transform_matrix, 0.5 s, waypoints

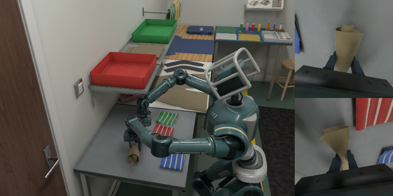R 536 -21 50, 0 34 -94, -100 1 0, 21. L 536 93 48, -1 -13 -99, 100 0 -1, 39. Base. Camera 157 1239 1095, 22 -83 -51, -97 -24 -3
right matrix: -0.010 -1.000 0.004 0.536 -0.939 0.011 0.343 -0.021 -0.343 -0.001 -0.939 0.050; gripper: 0.021
left matrix: -0.005 1.000 -0.007 0.536 0.991 0.004 -0.133 0.093 -0.133 -0.008 -0.991 0.048; gripper: 0.039
base: 0.000 0.000 0.000

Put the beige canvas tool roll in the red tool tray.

right matrix: -0.012 -1.000 0.006 0.536 -0.939 0.013 0.344 -0.021 -0.344 -0.001 -0.939 0.050; gripper: 0.017
left matrix: -0.004 1.000 -0.008 0.536 0.991 0.003 -0.134 0.093 -0.134 -0.008 -0.991 0.049; gripper: 0.036
